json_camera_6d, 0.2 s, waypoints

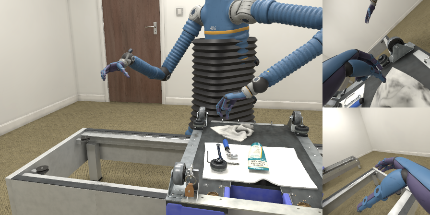R -261 -183 1590, 23 68 -70, -95 1 -30, 116, tips 15 -27 139, 23 111 142, 6 111 142, -11 111 137. L 339 41 1449, -30 91 29, 95 32 -1, 20, tips 15 -23 144, 24 -59 142, 6 -59 142, -9 -32 70. Camera 517, -2 -96 -27
{"right": {"position": [-0.261, -0.183, 1.590], "rotation": [0.191, -0.737, -0.649, -0.955, 0.014, -0.297], "gripper": 0.116, "thumb": [0.015, -0.027, 0.139], "index": [0.023, 0.111, 0.142], "middle": [0.006, 0.111, 0.142], "ring": [-0.011, 0.111, 0.137]}, "left": {"position": [0.339, 0.041, 1.449], "rotation": [0.101, -0.267, 0.958, 0.947, 0.320, -0.011], "gripper": 0.020, "thumb": [0.015, -0.023, 0.144], "index": [0.024, -0.059, 0.142], "middle": [0.006, -0.059, 0.142], "ring": [-0.009, -0.032, 0.070]}}

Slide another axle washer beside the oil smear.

{"right": {"position": [-0.261, -0.182, 1.589], "rotation": [0.191, -0.737, -0.648, -0.955, 0.013, -0.296], "gripper": 0.116, "thumb": [0.015, -0.027, 0.139], "index": [0.023, 0.111, 0.142], "middle": [0.006, 0.111, 0.142], "ring": [-0.011, 0.111, 0.137]}, "left": {"position": [0.365, 0.035, 1.463], "rotation": [0.042, -0.270, 0.962, 0.956, 0.289, 0.039], "gripper": 0.020, "thumb": [0.015, -0.023, 0.144], "index": [0.024, -0.059, 0.142], "middle": [0.006, -0.059, 0.142], "ring": [-0.009, -0.032, 0.070]}}
